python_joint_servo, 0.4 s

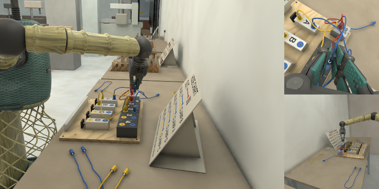R joints 121 57 57 97 -41 -72 -76, 726 -279 176, -13 54 -83, 97 23 -1, 12. Torso joints 583. Base. Camera 747 -1374 501, 2 94 -33, 100 -1 3
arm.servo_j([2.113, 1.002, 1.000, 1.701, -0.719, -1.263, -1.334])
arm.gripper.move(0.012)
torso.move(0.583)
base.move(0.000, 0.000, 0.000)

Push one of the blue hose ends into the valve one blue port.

arm.servo_j([2.072, 1.005, 0.974, 1.693, -0.732, -1.218, -1.371])
arm.gripper.move(0.007)
